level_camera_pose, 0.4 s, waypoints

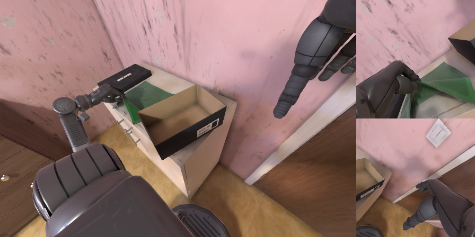R 167 141 166, 0 100 0, 68 0 73, 96, tips 15 -12 123, 21 106 124, 4 106 125, -13 107 122, -28 104 102. L -317 390 492, 44 77 46, -54 64 -55, 0, tips 16 -41 126, 22 -54 127, 6 -50 126, -12 -47 122, -27 -49 109. Camera 484, -8 76 65, 99 11 0
R542535292500600500568500573096t500500500i500500500m500500500r500500500l500500500 L421598373544577546446564445000t500500500i500500500m500500500r500500500l500500500

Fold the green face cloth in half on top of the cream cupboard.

L422597374543579544445561443000t505456474i496526487m499513493l499500500
